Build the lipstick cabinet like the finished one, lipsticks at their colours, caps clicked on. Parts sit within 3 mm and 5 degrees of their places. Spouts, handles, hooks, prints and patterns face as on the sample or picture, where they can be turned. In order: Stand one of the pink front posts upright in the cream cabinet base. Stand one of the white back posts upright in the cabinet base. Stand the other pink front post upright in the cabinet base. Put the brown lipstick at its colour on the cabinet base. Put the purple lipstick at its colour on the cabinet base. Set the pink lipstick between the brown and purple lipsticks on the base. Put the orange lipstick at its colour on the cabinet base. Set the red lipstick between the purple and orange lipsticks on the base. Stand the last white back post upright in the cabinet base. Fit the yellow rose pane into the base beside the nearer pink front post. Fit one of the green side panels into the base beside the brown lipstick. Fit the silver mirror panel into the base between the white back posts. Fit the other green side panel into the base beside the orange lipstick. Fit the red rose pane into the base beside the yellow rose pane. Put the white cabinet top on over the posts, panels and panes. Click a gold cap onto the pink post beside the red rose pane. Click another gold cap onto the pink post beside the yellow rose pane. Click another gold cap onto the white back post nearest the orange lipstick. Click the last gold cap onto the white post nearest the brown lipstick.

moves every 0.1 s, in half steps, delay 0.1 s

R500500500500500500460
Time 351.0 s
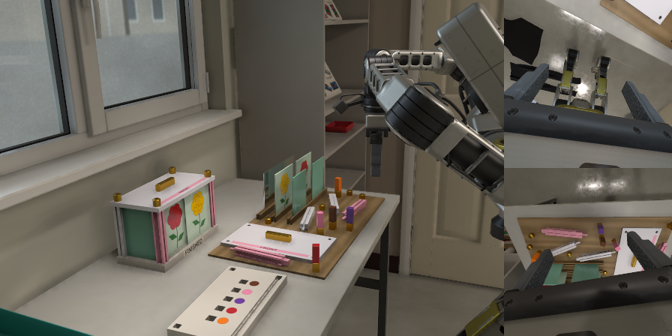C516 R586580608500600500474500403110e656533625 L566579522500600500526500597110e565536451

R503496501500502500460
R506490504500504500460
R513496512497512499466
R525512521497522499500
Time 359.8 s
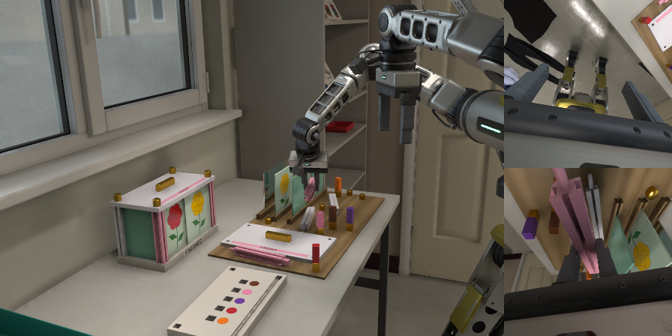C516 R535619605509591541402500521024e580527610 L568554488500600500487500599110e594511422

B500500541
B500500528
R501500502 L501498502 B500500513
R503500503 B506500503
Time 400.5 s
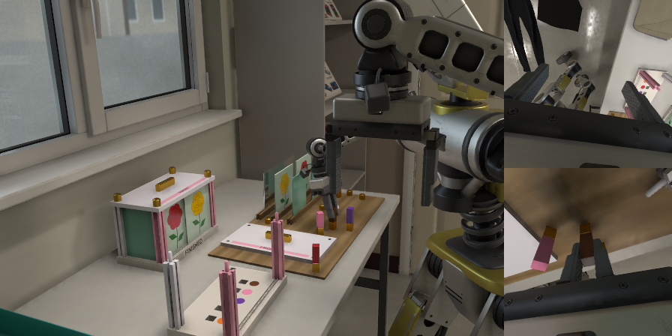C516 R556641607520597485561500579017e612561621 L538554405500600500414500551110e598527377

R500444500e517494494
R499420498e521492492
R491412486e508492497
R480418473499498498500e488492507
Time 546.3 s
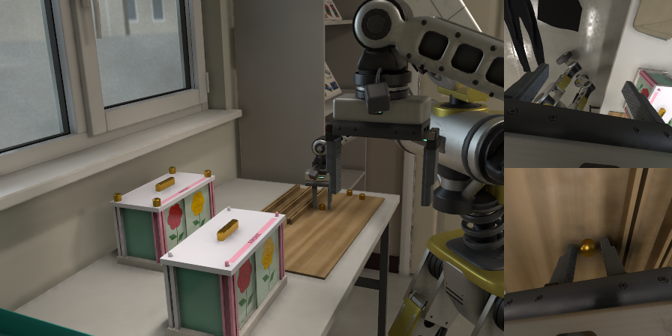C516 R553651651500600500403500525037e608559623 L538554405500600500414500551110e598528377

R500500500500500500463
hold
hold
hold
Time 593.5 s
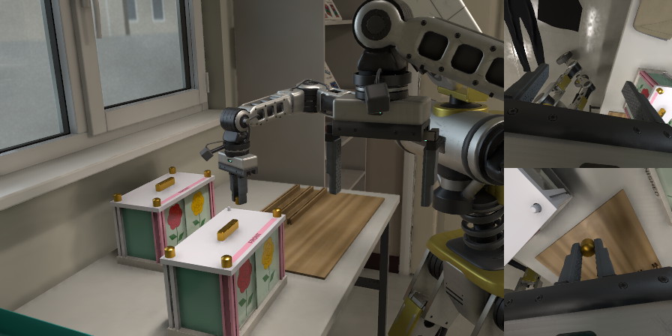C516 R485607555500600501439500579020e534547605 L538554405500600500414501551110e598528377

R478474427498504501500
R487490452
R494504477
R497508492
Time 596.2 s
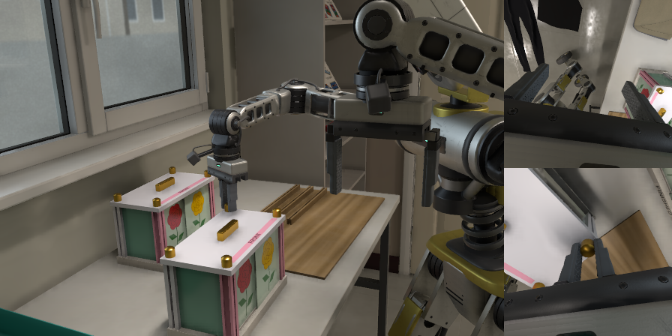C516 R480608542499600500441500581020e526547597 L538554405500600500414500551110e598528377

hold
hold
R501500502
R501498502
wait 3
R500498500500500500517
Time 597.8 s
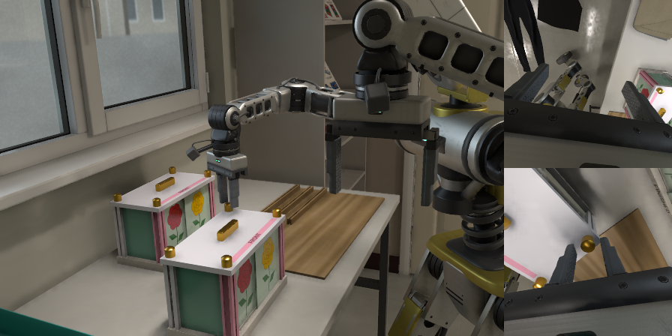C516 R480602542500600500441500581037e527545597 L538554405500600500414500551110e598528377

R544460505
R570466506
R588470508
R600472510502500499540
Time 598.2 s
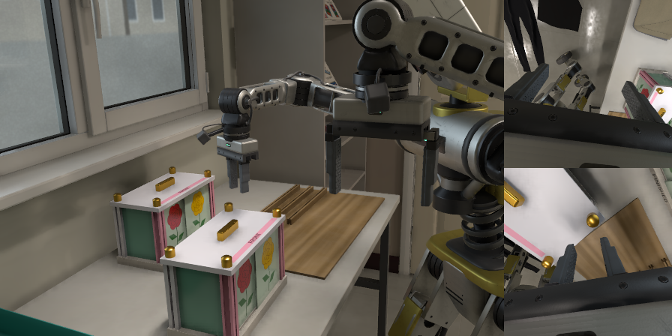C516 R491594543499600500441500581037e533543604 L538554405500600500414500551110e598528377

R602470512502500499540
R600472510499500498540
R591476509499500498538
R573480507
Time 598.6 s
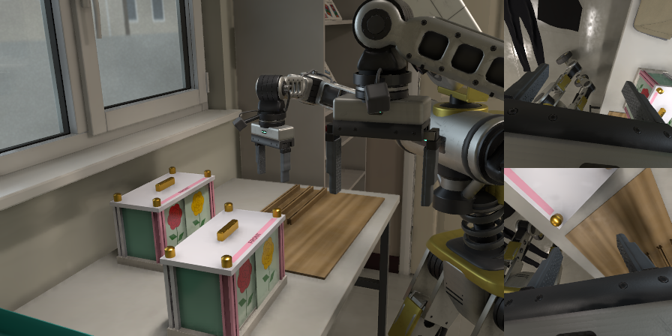C516 R513587545499600500441499581095e542544611 L538554405500600500414500551110e598528377

R549486506e519494512
R527494503
hold
R502500499
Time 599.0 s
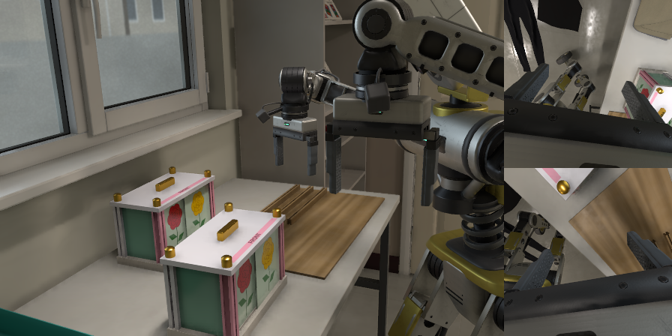C516 R522585546500600500441500581110e545543613 L538554405500600500414500551110e598528377

hold
hold
hold
hold
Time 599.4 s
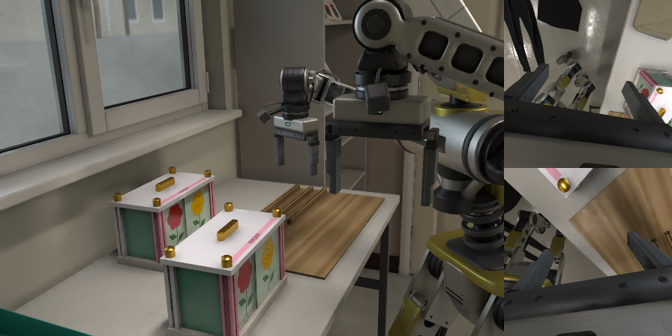C516 R523585546500600500441500581110e545543613 L538554405500600500414500551110e598528377

hold
hold
hold
hold
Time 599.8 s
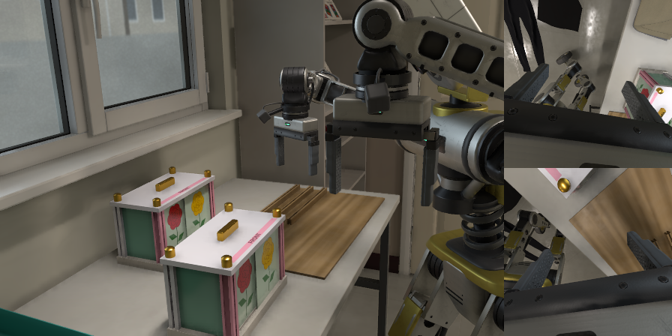C516 R522585546500600500441500581110e545543613 L538554405500600500414500551110e598528377

done
